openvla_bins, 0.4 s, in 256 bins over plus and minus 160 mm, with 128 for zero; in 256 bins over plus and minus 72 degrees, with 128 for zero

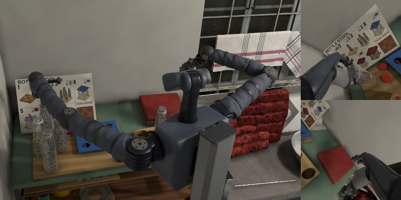R 202 -114 1974, -5 85 53, -62 -45 65, 96, tips 15 -12 123, 21 106 124, 4 106 125, -13 107 122, -28 104 102. L -547 12 1841, -5 84 53, 25 53 -81, 32, tips 15 -23 125, 24 -69 126, 6 -70 126, -10 -40 66, -21 -39 60. Base. Camera 1255, 5 -85 -53

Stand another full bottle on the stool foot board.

128 128 128 128 128 128 255 128 128 128 128 128 128 128 128 128 128 128 128 128 128 128 128 128 128 128 128 128 37 129 113 123 127 137 125 128 134 125 128 128 126 128 128 125 128 128 128
